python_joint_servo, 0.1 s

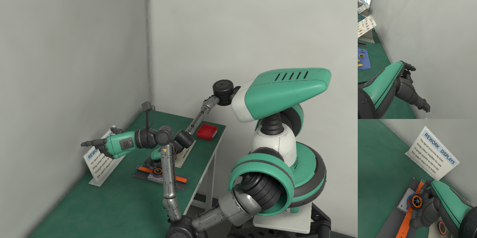R joints 99 35 -102 115 43 -74 89, 511 -32 29, 2 0 -100, 100 3 2, 31, tips 16 15 108, 16 79 109, 6 43 74, -10 41 64, -22 40 58. L joints 55 20 -9 128 -6 -96 101, 591 248 384, 90 -32 -29, -34 -94 -3, 72, tips 15 12 123, 15 -106 124, 6 -44 75, -10 -40 66, -22 -40 60. Torso joints 183. Base. Camera 37 1015 1048, 29 -79 -54, -94 -35 1
right.servo_j([1.722, 0.604, -1.777, 2.001, 0.750, -1.299, 1.546])
right.gripper.move(0.031)
right.move_thumb(0.016, 0.015, 0.108)
right.move_index(0.016, 0.079, 0.109)
right.move_middle(0.006, 0.043, 0.074)
right.move_ring(-0.010, 0.041, 0.064)
right.move_little(-0.022, 0.040, 0.058)
left.servo_j([0.952, 0.349, -0.160, 2.226, -0.106, -1.675, 1.757])
left.gripper.move(0.072)
left.move_thumb(0.015, 0.012, 0.123)
left.move_index(0.015, -0.106, 0.124)
left.move_middle(0.006, -0.044, 0.075)
left.move_ring(-0.010, -0.040, 0.066)
left.move_little(-0.022, -0.040, 0.060)
torso.move(0.183)
base.move(0.000, 0.000, 0.000)

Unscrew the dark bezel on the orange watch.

right.servo_j([1.683, 0.446, -1.729, 1.895, 0.798, -1.629, 1.915])
right.move_middle(0.006, 0.044, 0.073)
right.move_ring(-0.010, 0.041, 0.065)
right.move_little(-0.021, 0.040, 0.059)
left.servo_j([0.956, 0.349, -0.160, 2.225, -0.105, -1.676, 1.756])
left.move_middle(0.006, -0.043, 0.075)
